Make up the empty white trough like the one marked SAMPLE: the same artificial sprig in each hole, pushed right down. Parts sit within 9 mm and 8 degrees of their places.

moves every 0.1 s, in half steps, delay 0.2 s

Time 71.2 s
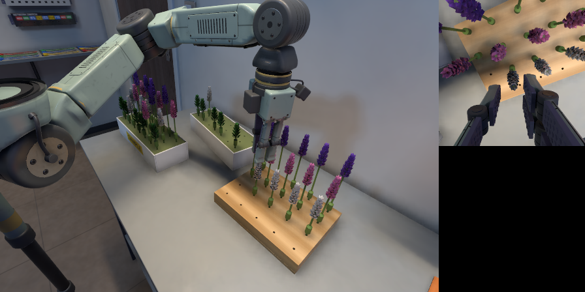C534 R526571349500600500533500406026e453522402

R500524500
hold
hold
hold
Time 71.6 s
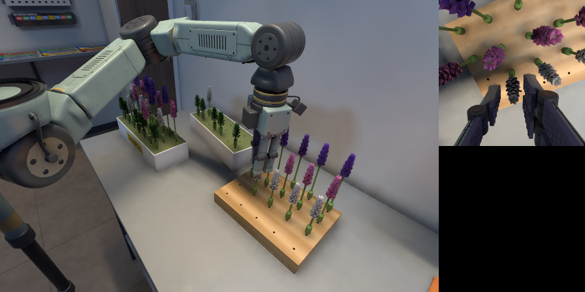C534 R526578349500600500533500406026e454525404

R500500500500500500485
hold
hold
hold
hold
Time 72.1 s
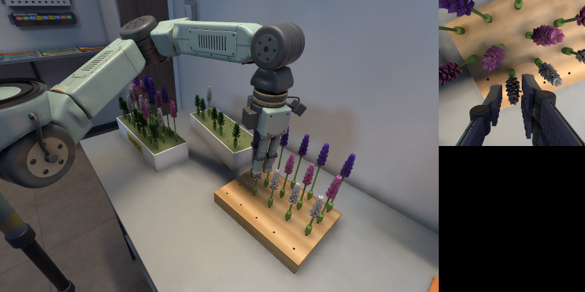C534 R526578349500600500533500406019e454525404

hold
hold
hold
R500488500
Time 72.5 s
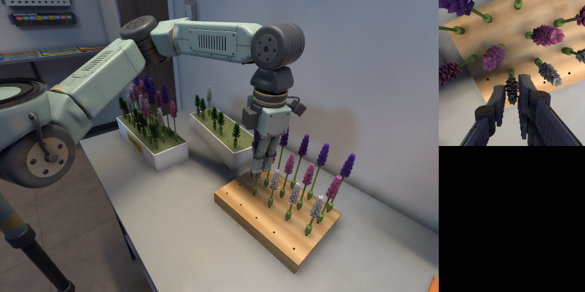C534 R526578349500600500533500406014e454525404

R500472500
R500456500
R498448502
R493442509
R485442521
